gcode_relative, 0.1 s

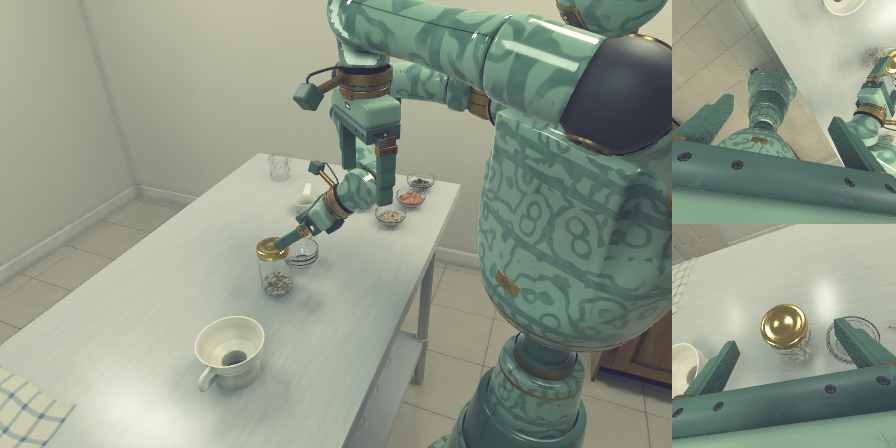R 455 -324 168, 65 -46 -61, -63 -77 -9, 110. L 412 -29 425, 0 0 -100, 0 -100 0, 110. Camera 653 512 729, -28 -79 -54, -93 36 -4

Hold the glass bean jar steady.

T1 G91 G1 X0.7 Y1.1 Z-2.4 A-1.4 B0.2 C0.7 S110.0
